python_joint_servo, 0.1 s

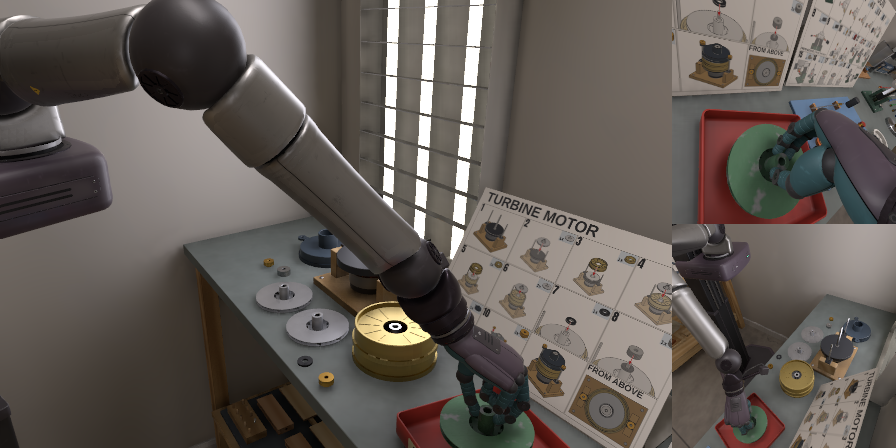R joints 83 86 36 71 58 -25 -88, 371 -556 81, 0 1 -100, 40 -92 -1, 14, tips 15 31 124, 24 60 125, 6 61 126, -11 42 56, -22 41 51. Torso joints 906. Base. Camera -192 -754 572, 72 59 -37, 63 -78 -1
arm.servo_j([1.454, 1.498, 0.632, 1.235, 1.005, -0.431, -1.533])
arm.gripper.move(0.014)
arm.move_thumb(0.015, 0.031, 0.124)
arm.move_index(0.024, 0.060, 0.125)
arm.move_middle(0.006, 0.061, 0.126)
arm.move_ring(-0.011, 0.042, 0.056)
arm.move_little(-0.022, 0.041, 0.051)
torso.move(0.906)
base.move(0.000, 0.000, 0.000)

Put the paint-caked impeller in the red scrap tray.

arm.servo_j([1.463, 1.520, 0.633, 1.211, 0.972, -0.427, -1.506])
arm.gripper.move(0.000)
arm.move_thumb(0.015, 0.044, 0.120)
arm.move_index(0.022, 0.053, 0.123)
arm.move_middle(0.006, 0.054, 0.123)
arm.move_ring(-0.011, 0.043, 0.056)
